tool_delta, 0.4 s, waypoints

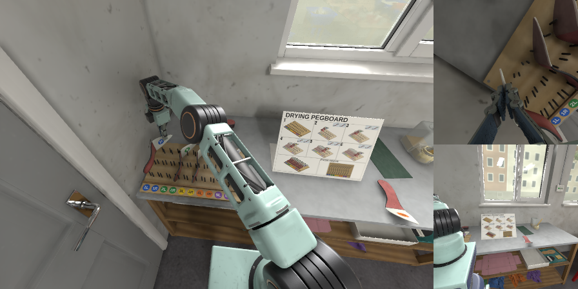R -263 635 612, -7 100 4, 67 8 -74, 3. Base. Head 6 49. Camera 763, 0 75 66, 100 0 0

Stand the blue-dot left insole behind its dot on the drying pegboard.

R500500514500500500497 E499500
